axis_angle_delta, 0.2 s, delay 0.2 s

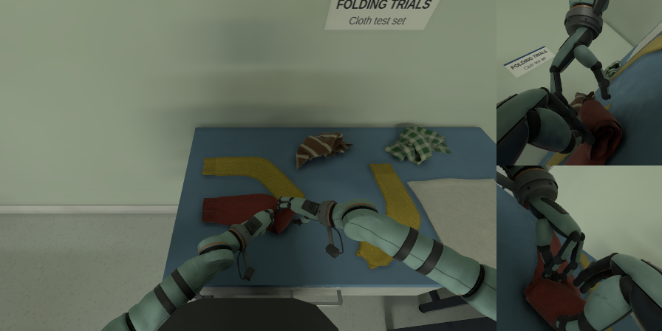R 392 -115 852, 19 28 -94, 54 77 34, 42, tips 13 13 104, 18 67 105, 3 67 105. L 383 -69 833, 43 -44 -79, -55 57 -61, 0, tips 9 -41 102, 16 -29 100, 3 -43 107. Base. Head 0 48. Camera 98 -2 1444, 63 0 -78, 0 -100 0

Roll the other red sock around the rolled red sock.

right position: -0.1 0.0 -2.0; rotation: 0.44 0.90 0.03 0.1; gripper: 4.1; thumb: 0.0 0.1 0.0; index: 0.0 0.0 0.0; middle: 0.0 0.0 0.0
left position: 0.0 0.0 0.0; rotation: -0.58 -0.81 0.07 0.1; gripper: 0.0; thumb: 0.9 -3.1 -2.1; index: -0.2 1.3 -0.9; middle: 0.1 1.8 -1.1
base: 0.0 0.0 0.0
